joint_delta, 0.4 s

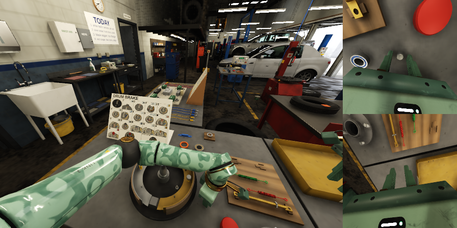R joints 128 69 -118 105 -114 109 -91, 444 -393 1064, 0 -1 -100, 100 -1 0, 24. L joints 78 1 -92 87 -142 104 115, 404 -67 874, 1 0 -100, -87 49 -1, 38. Torso joints 334. Base. Head 14 31. Camera 155 22 1394, 83 21 -51, 25 -97 0

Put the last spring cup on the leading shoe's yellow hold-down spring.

L504500502503502504500472
